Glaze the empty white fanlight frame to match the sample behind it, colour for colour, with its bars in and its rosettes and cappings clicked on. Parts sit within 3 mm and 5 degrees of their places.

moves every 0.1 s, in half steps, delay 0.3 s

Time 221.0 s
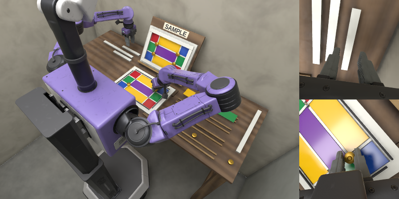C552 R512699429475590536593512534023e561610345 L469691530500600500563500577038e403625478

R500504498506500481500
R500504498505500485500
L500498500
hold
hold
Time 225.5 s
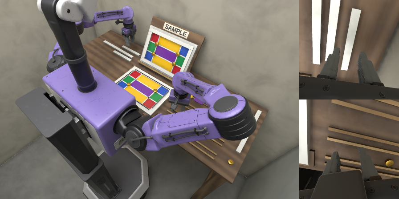C552 R541692381500600501595500468041e553596308 L469691530500600500563500577038e403626478

R531502455498518500500e537688397
R533502455498518500500e535756397
R539504452498520500500e511790417
R544504449498524498500e480766441
R547506446498526498500e457704455
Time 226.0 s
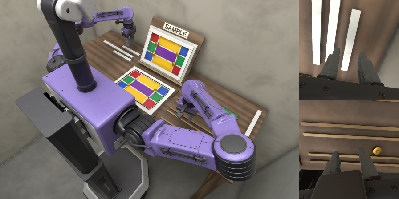C552 R548692370499600500589501454041e556618289 L469691530500600500563500577038e403626478

R547508444499526496500e448634464
R548510440498526498500e446582462
R543512443498524498500e452550465
R532510457
hold
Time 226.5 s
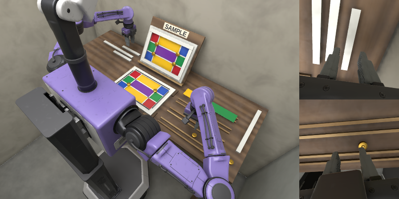C552 R555693362499600501582501442041e550656280 L469691530500600500563500577038e403626478

hold
hold
R500500498498502500500
R500500498
hold
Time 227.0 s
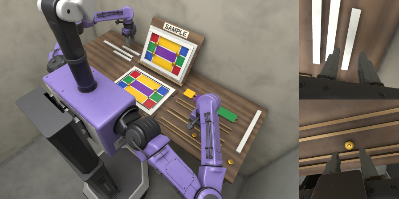C552 R559694357500600501577501437041e546660277 L469691530500600500563500577038e403626478

hold
R500518500
R500536500500500500497
R500552500
R500554500
R500550500e482532499
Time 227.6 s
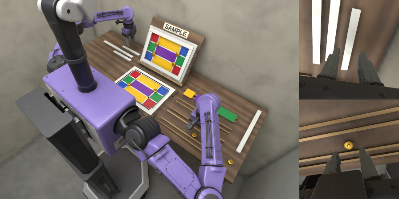C552 R559695357500600500577500436041e546660276 L469691530500600500563500577038e403626478

R498542500e484530501
R498532500e486526501
R500522500
R500514500500500498500
R500506500500500498462
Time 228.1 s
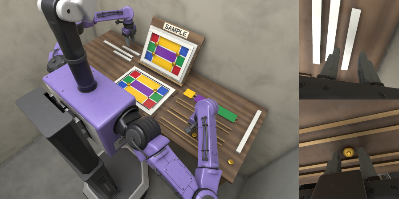C552 R559704357500600500577500436038e543666276 L469691530500600500563500577038e403626478

hold
R498500502
hold
hold
hold
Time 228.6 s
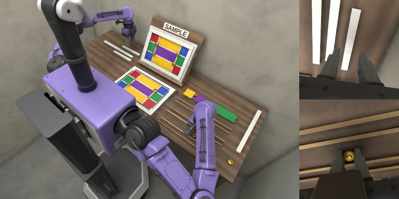C552 R559706357500600500577500436023e542667276 L469691530500600500563500577038e403626478

R500500500
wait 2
R500482500
R497462504
R482436521500500502500
R461424544e569388525
R436430573501500504500e587336545
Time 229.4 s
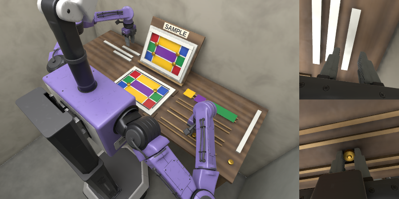C552 R559703357500600500577500436023e543666276 L469691530500600500563500577038e403626478

R415444596503500505500e590292576
R400466610505500505500e577278610
R391482618507500507500e558286639
R386492621e537312661
R384498621509500508500
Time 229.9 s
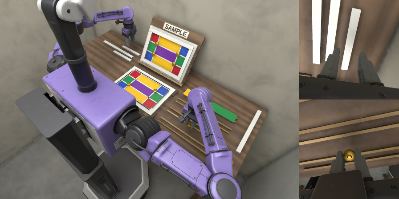C552 R549693369499600500577501436023e557636286 L469691530500600500563500577038e403626478

R382500620509500508500
R378502620509498508500
R376502617508498510500e482438672
R377504615508498510500e473460666
R380510612e469478657
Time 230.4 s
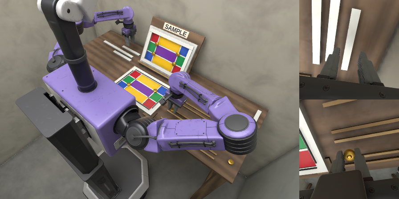C552 R528692391496600503576505436023e561606317 L469691530500600500563500577038e403626478

R385518605507500507500
R405530586507500507500
R427536564
R454532538
hold
